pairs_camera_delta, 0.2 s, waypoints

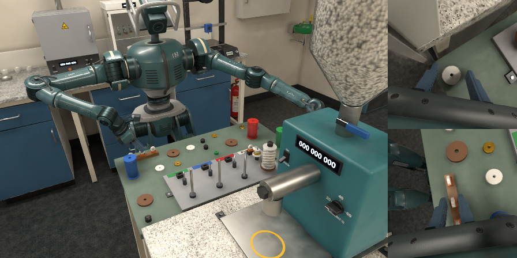R -231 80 1192, 50 62 60, 42 44 -80, 23. L 472 114 1129, -13 99 3, -94 -13 33, 56. Base. Camera 709, -5 -87 -50

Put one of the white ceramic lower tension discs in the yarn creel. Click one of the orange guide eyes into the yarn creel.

R: position x=+1 y=+11 z=+6 rotation rx=-0.1 ry=+0.0 rz=+0.0 | L: position x=+0 y=+5 z=+5 | base forward=+0 left=+0 turn_left=+0.0
